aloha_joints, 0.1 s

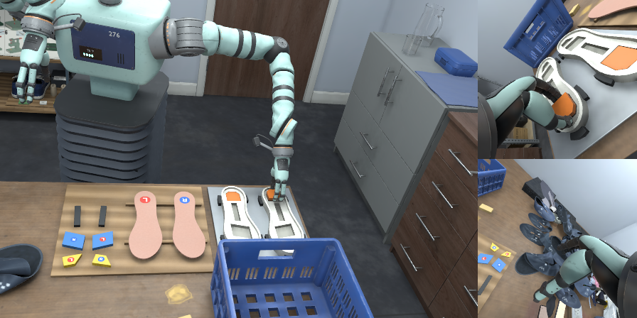R joints 136 47 -98 101 -111 84 -122, 496 -15 411, 0 0 -100, 100 0 0, 81, tips 13 -10 103, 18 89 104, 3 90 105. L joints -50 68 23 107 72 -29 22, 248 583 43, 1 -1 -100, -97 -26 -1, 38, tips 13 -14 104, 18 -65 106, 4 -65 106. Torso joints 240. Base. Camera 1394 431 961, -81 2 -58, -9 98 16
[-0.880, 1.185, 0.407, 1.870, 1.253, -0.504, 0.389, 0.48, 0.013, -0.014, 0.104, 0.018, -0.065, 0.106, 0.004, -0.065, 0.106, 2.372, 0.826, -1.710, 1.756, -1.941, 1.463, -2.133, 1.00, 0.013, -0.010, 0.103, 0.018, 0.089, 0.104, 0.003, 0.090, 0.105, 0.240, 0.000, 0.000, 0.000]

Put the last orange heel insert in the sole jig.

[-0.870, 1.181, 0.395, 1.864, 1.247, -0.501, 0.386, 0.30, 0.013, -0.016, 0.104, 0.018, -0.064, 0.106, 0.004, -0.064, 0.106, 2.372, 0.826, -1.710, 1.756, -1.941, 1.463, -2.133, 1.00, 0.013, -0.010, 0.103, 0.018, 0.089, 0.104, 0.003, 0.090, 0.105, 0.240, 0.000, 0.000, 0.000]
